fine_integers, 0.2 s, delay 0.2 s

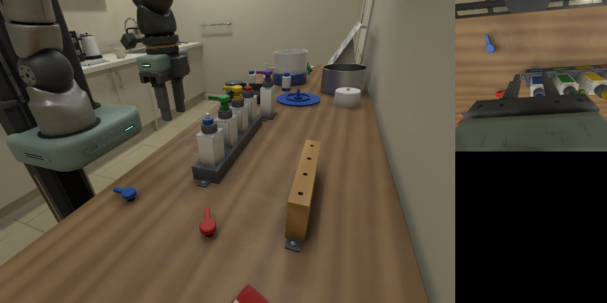R 421 -4 160, 0 0 -100, 0 100 0, 45. Base. Camera 730 -422 330, -35 80 -49, 93 37 -7
42051,-358,15971,-61,-31384,8,4452,0,0,0

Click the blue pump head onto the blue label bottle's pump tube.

38469,-9202,9828,-61,-31384,8,4452,2,10,0
